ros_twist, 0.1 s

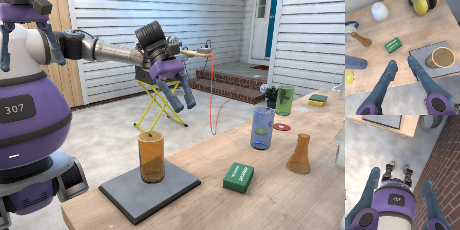R 444 34 1178, 0 0 -100, 0 -100 0, 100. L 639 317 1063, 64 0 -76, 0 -100 0, 26. Camera 1073 -84 1258, -72 60 -36, 64 76 -2

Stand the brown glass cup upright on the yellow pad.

right_twist: {linear: {x: 0.000, y: 0.000, z: 0.000}, angular: {x: 0.00, y: 0.00, z: 0.00}}
right_gripper: {position: 0.100}
left_twist: {linear: {x: -0.097, y: -0.155, z: 0.001}, angular: {x: 0.00, y: 0.00, z: -0.14}}
left_gripper: {position: 0.054}
